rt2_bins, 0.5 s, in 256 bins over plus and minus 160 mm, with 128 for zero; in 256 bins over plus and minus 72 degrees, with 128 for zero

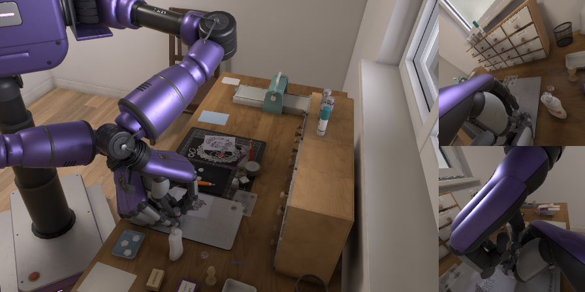R 647 409 783, 36 64 -68, 85 -52 -4, 12, tips 26 55 218, 28 106 220, 12 79 109, -18 75 98, -39 74 88. L 647 416 823, -1 0 -100, -4 -100 0, 17, tips 27 -58 217, 42 -103 219, 11 -99 219, -17 -71 112, -37 -69 102. Camera 1391 147 1684, -69 39 -61, 47 88 4

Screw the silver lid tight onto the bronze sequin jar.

0 128 128 128 128 128 128 255 128 128 128 128 128 129 128 128 128 128 128 128 128 128 128 127 128 128 127 128 38 254 128 125 127 128 131 127 128 130 127 128 127 122 128 126 123
